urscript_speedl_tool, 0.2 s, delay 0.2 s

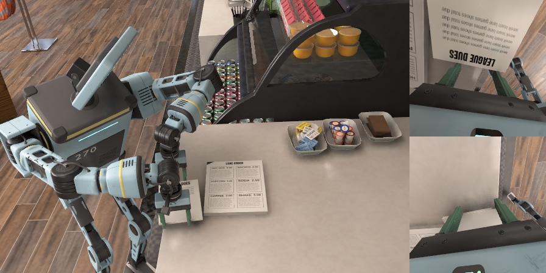R -173 1006 973, 1 100 -3, -100 0 -9, 73. L -196 1008 1201, -1 100 3, -100 -1 -10, 72. Camera 1049, -4 56 83, 100 8 0

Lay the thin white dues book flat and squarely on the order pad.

speedl(in_tool([-0.020, -0.020, 0.000, 0.00, 0.00, 0.54]), a=5) # right
rq_move(85) # right
speedl(in_tool([-0.014, -0.133, -0.002, -0.01, -0.02, 0.52]), a=5) # left
rq_move(89) # left
